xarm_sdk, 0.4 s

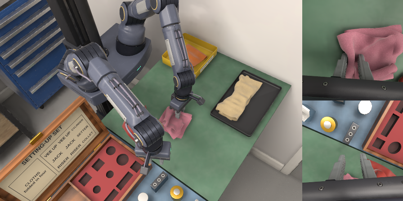R 609 -322 182, 0 0 -100, -87 -50 0, 30. L 508 -41 15, 0 -17 -99, 0 -99 17, 21. Camera 889 -548 1091, -41 38 -83, 78 62 -10
right.set_servo_cartesian([608.7, -322.2, 182.4, 179.9, -0.1, -59.9])
right.set_gripper_position(231)
left.set_servo_cartesian([508.1, -41.0, 15.2, 170.5, 0.1, 0.2])
left.set_gripper_position(161)

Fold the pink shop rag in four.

right.set_servo_cartesian([609.1, -321.8, 182.2, 179.9, -0.1, -59.9])
left.set_servo_cartesian([508.6, -46.4, 12.6, 166.1, -0.1, 0.2])
left.set_gripper_position(86)
